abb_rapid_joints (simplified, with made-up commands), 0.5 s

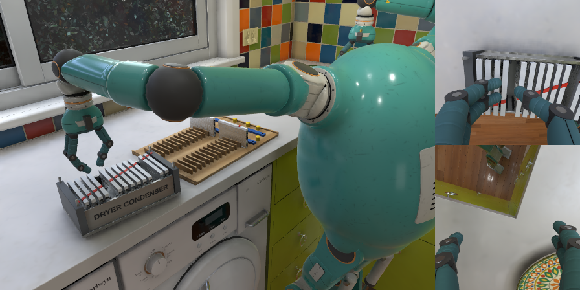R joints 71 104 -36 125 -63 99 -166, 311 -348 201, 1 1 -100, 84 54 1, 126, tips 0 -75 146, 12 74 147, -12 74 147. L joints 116 124 -110 88 -79 90 -98, 264 659 127, -1 1 -100, 14 -99 -1, 17, tips 0 18 145, 12 -17 147, -12 -16 146. Torso joints 478. Base. Camera -514 767 525, 77 -46 -45, -52 -85 -3
T_ROB_R: MoveAbsJ [71.4,104.1,-36.5,125.0,-63.3,99.2,-166.2], v10, fine, tool0;
T_ROB_R: g_MoveTo 126.1;
T_ROB_R: Set_thumb [0.0,-74.9,145.6];
T_ROB_R: Set_index [11.5,73.6,146.7];
T_ROB_R: Set_middle [-11.5,73.6,146.7];
T_ROB_L: MoveAbsJ [116.0,124.1,-110.3,87.9,-79.0,90.4,-97.6], v10, fine, tool0;
T_ROB_L: g_MoveTo 17.3;
T_ROB_L: Set_thumb [0.0,18.2,145.1];
T_ROB_L: Set_index [11.5,-16.6,146.7];
T_ROB_L: Set_middle [-11.5,-15.9,146.4];
Set_torso [477.5];
Set_base [0.0,0.0,0.0];

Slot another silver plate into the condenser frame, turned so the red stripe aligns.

T_ROB_R: MoveAbsJ [71.6,104.4,-36.2,125.1,-63.1,99.3,-166.3], v10, fine, tool0;
T_ROB_L: MoveAbsJ [116.8,123.5,-106.2,109.1,-78.0,90.0,-73.4], v300, fine, tool0;
T_ROB_L: g_MoveTo 17.4;
T_ROB_L: Set_thumb [0.0,18.5,145.0];
T_ROB_L: Set_index [11.5,-17.0,146.9];
T_ROB_L: Set_middle [-11.5,-16.2,146.6];
Set_torso [476.4];
